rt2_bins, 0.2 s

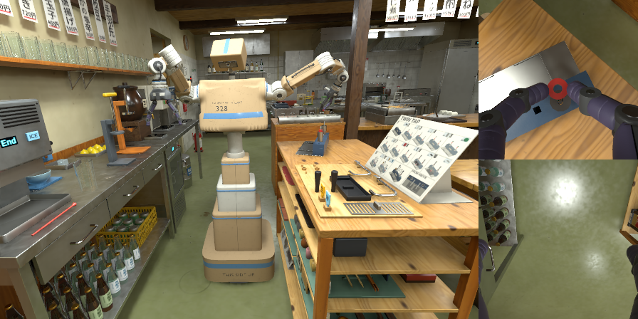R 488 -282 1140, 0 0 -100, 0 100 0, 126, tips 0 -74 146, 0 74 147. L -153 613 1106, -36 -35 -87, -70 72 0, 16, tips 0 16 147, 0 -16 147. Base. Camera 1563 94 1296, -95 -4 -30, -3 100 -4

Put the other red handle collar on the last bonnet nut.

0 129 128 128 128 128 128 0 128 128 128 128 128 128 129 128 128 128 128 128 254 128 128 128 128 128 128 128 128 128
